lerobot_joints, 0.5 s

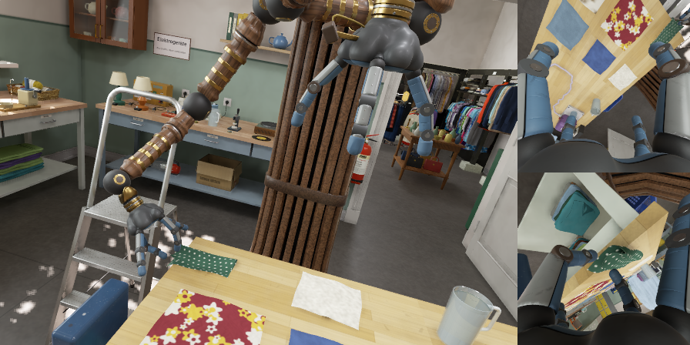R joints -95 -29 88 57 77 -80 -122, 457 -337 866, -7 71 -71, -7 70 71, 40, tips 0 -30 179, 143 0 161, 0 30 179, -146 0 157. L joints -57 87 85 103 -88 -96 45, 682 146 1428, 0 0 -100, 0 -100 0, 195, tips 0 110 179, 110 0 179, 0 -110 179, -110 0 179. Torso joints 715. Camera 1272 140 1524, -91 -25 -34, -32 93 17
{"right_j1.pos": -95.1, "right_j2.pos": -28.7, "right_j3.pos": 87.8, "right_j4.pos": 57.4, "right_j5.pos": 77.0, "right_j6.pos": -79.9, "right_j7.pos": -121.7, "right_grip.pos": 20, "right_thumb_x.pos": 0.0, "right_thumb_y.pos": -29.7, "right_thumb_z.pos": 178.8, "right_index_x.pos": 142.6, "right_index_y.pos": 0.0, "right_index_z.pos": 160.7, "right_middle_x.pos": 0.1, "right_middle_y.pos": 29.6, "right_middle_z.pos": 179.1, "right_ring_x.pos": -145.8, "right_ring_y.pos": 0.0, "right_ring_z.pos": 157.4, "left_j1.pos": -57.2, "left_j2.pos": 86.9, "left_j3.pos": 84.7, "left_j4.pos": 102.5, "left_j5.pos": -88.0, "left_j6.pos": -95.7, "left_j7.pos": 44.9, "left_grip.pos": 100, "left_thumb_x.pos": 0.0, "left_thumb_y.pos": 109.7, "left_thumb_z.pos": 178.9, "left_index_x.pos": 109.8, "left_index_y.pos": 0.0, "left_index_z.pos": 178.8, "left_middle_x.pos": 0.0, "left_middle_y.pos": -109.8, "left_middle_z.pos": 178.8, "left_ring_x.pos": -109.8, "left_ring_y.pos": 0.0, "left_ring_z.pos": 178.8, "t1.pos": 715.4}

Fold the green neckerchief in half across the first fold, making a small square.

{"right_j1.pos": -93.6, "right_j2.pos": -27.5, "right_j3.pos": 86.4, "right_j4.pos": 59.0, "right_j5.pos": 75.8, "right_j6.pos": -79.1, "right_j7.pos": -120.6, "right_grip.pos": 21, "right_thumb_x.pos": 0.0, "right_thumb_y.pos": -29.8, "right_thumb_z.pos": 178.8, "right_index_x.pos": 146.2, "right_index_y.pos": 0.0, "right_index_z.pos": 157.1, "right_middle_x.pos": 0.1, "right_middle_y.pos": 30.2, "right_middle_z.pos": 178.7, "right_ring_x.pos": -145.5, "right_ring_y.pos": 0.0, "right_ring_z.pos": 157.7, "left_j1.pos": -57.2, "left_j2.pos": 86.9, "left_j3.pos": 84.7, "left_j4.pos": 102.4, "left_j5.pos": -88.0, "left_j6.pos": -95.8, "left_j7.pos": 45.0, "left_grip.pos": 100, "left_thumb_x.pos": 0.0, "left_thumb_y.pos": 109.7, "left_thumb_z.pos": 178.9, "left_index_x.pos": 109.8, "left_index_y.pos": 0.0, "left_index_z.pos": 178.8, "left_middle_x.pos": 0.0, "left_middle_y.pos": -109.8, "left_middle_z.pos": 178.8, "left_ring_x.pos": -109.8, "left_ring_y.pos": 0.0, "left_ring_z.pos": 178.8, "t1.pos": 715.4}
